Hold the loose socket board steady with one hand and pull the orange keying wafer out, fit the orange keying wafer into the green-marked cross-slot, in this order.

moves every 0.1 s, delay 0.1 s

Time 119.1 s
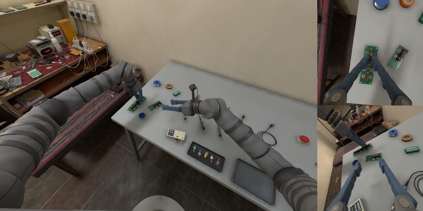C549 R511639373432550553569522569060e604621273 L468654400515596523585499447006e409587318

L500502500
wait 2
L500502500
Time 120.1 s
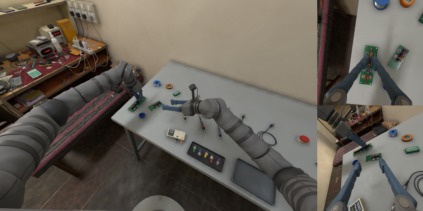C549 R511639373432550553569522569060e604621273 L468655401515596523585499447006e409588318

L500504500
L500501500500500500512
L500500500
hold
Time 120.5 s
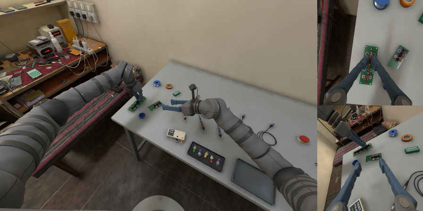C549 R511639373432550553569522569060e604621273 L468655401515596523585499447006e410588318

L500499501500500500500
L500498501
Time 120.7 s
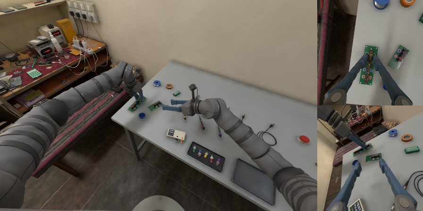C549 R511639373432550553569522569060e604621272 L468655400515596523585499447018e409588318

L500494500
L500487499500500500514
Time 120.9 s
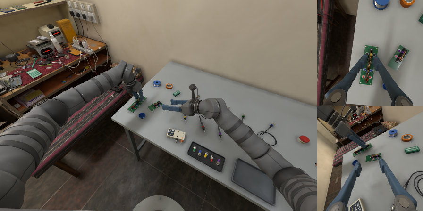C549 R511639373432550553569522569060e604621273 L468655401515596523585499447018e410588318

L499477499
L498468498500500500517
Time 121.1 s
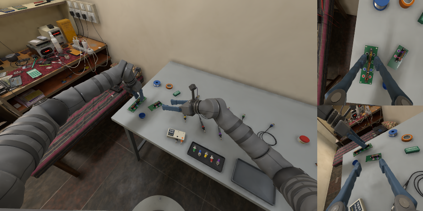C549 R511639373432550553569522569060e604621273 L468653400515596523585499447031e409587318

L497463496
L497460495500500500513
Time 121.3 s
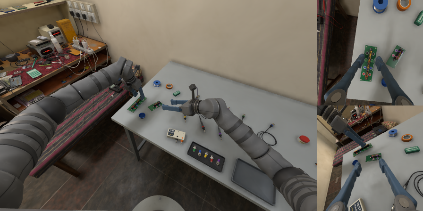C549 R511639373432550553569522569060e604621273 L468648400515596523585499447047e408584319

L497460494
L496461494
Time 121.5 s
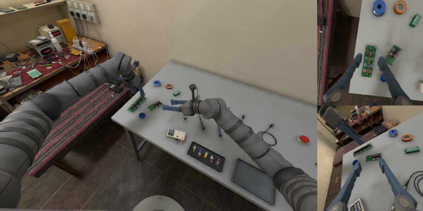C549 R511639373432550553569522569060e604621273 L468642399515596523585499447059e405581319

L496467494499500500500e493485501
L497474495
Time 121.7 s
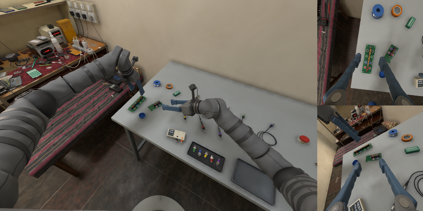C549 R511639373432550553569522569060e604621273 L467635398515596524585500447060e403578319

L498484497
hold
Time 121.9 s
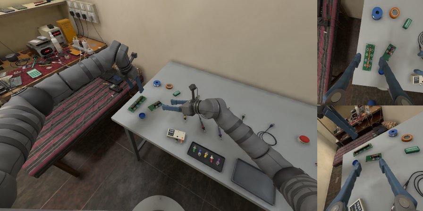C549 R511639373432550553569522569060e604621273 L467631398515596523585499447060e402576319

hold
L500499500
